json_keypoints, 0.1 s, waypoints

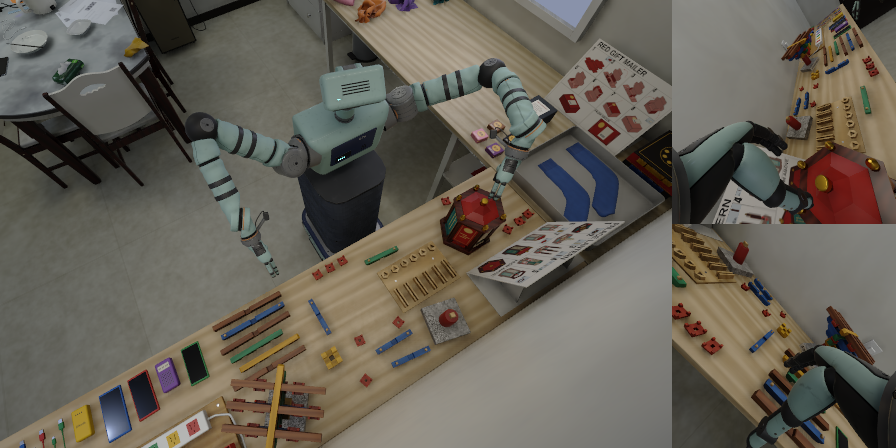R 315 -460 954, 0 0 -100, 100 0 0, 81, tips 13 -10 103, 18 89 104, 3 90 105. L 533 272 1117, 0 -2 -100, -64 77 -1, 60, tips 12 -3 105, 18 -76 105, 4 -75 105. Base. Camera 803 -422 2052, -40 19 -90, 50 86 -4
{"right": {"points": [315.1, -459.8, 1074.3, 264.4, -459.7, 954.5, 365.0, -459.6, 954.1], "thumb": [12.6, -10.3, 103.3], "index": [17.8, 89.0, 104.3], "middle": [3.4, 89.6, 105.3]}, "left": {"points": [532.9, 273.9, 1237.1, 507.5, 302.6, 1116.5, 558.7, 241.1, 1117.7], "thumb": [12.4, -2.9, 104.6], "index": [17.5, -75.6, 105.1], "middle": [3.8, -75.4, 105.3]}, "base": [0.0, 0.0, 0.000]}

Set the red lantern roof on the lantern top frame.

{"done": true}
